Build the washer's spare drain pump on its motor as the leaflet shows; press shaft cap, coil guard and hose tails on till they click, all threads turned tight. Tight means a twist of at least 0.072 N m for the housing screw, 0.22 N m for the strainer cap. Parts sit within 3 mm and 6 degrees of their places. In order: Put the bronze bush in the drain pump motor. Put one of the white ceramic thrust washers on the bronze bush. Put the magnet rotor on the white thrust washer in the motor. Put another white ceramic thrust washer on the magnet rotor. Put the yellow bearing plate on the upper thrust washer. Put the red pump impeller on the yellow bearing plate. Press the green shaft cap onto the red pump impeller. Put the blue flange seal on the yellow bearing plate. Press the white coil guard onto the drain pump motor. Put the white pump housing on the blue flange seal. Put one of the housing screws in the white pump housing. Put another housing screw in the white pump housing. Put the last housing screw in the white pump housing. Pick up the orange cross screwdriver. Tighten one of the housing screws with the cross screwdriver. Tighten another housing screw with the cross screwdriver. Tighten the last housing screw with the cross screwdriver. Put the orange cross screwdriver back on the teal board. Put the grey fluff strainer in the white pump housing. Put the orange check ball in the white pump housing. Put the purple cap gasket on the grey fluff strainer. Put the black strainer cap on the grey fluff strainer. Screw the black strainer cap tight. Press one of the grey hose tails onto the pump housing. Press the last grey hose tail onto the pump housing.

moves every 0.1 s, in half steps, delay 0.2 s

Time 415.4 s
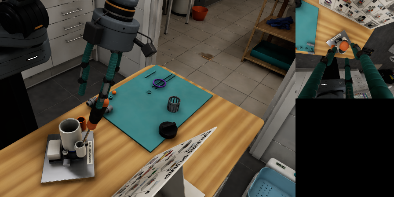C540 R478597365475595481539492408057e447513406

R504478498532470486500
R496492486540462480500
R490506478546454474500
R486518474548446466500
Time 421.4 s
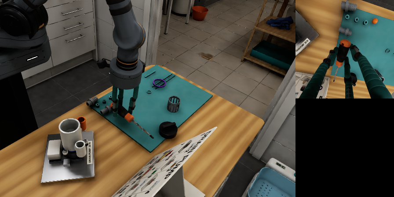C540 R492652408494600505471493596045e469526410

hold
R500500498
hold
hold
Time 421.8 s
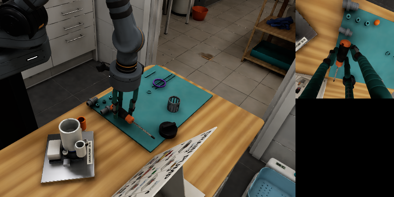C540 R491654408494600506468493595045e470527410

hold
R500502500498500500500
R500508500
R502510500
R502510500
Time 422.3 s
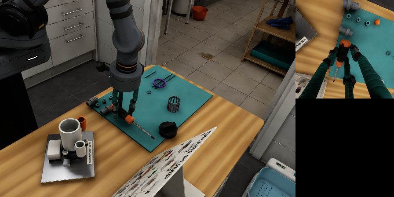C540 R491654408494600505468493595045e470528410

R502510500
R500510500
R500510500
R502510500
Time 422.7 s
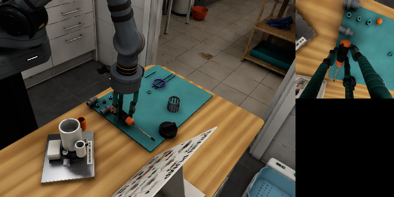C540 R492657408494600505469494595045e472529409

R502510500
R500510500
R500510500
R500510500
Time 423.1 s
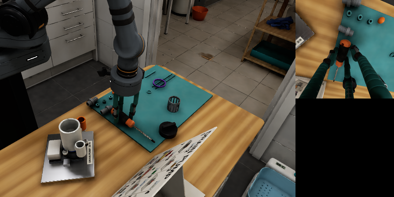C540 R492659408494600505468494595045e474531409

R500500500
hold
hold
hold
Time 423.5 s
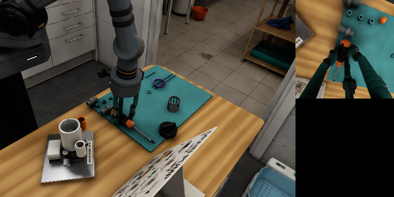C540 R492660408494600505468494595045e474532409

hold
hold
hold
R498500500500500500512
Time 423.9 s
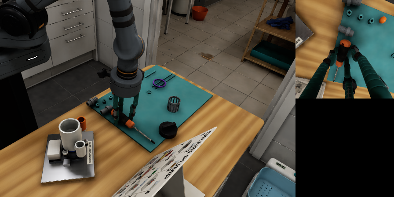C540 R492660408494600505468494595045e474532409

hold
hold
hold
hold
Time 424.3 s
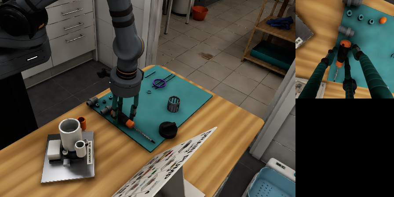C540 R492660408494600505468494595057e474532409

hold
hold
hold
hold
